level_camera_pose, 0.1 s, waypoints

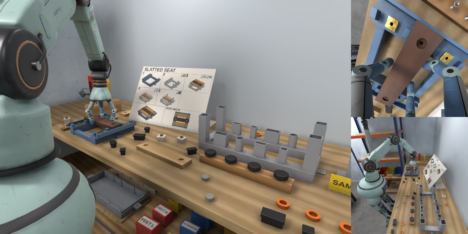R -342 303 928, -4 100 -9, 62 10 78, 65, tips 0 -47 147, 31 21 146, -31 21 146. Base. Camera 354, 0 30 95, 100 2 0
R415576482496600491562510578065t500500500i500500500m500500500 B500500500

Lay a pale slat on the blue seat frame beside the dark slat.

R415576482496600491562510578073i507501501m493501501
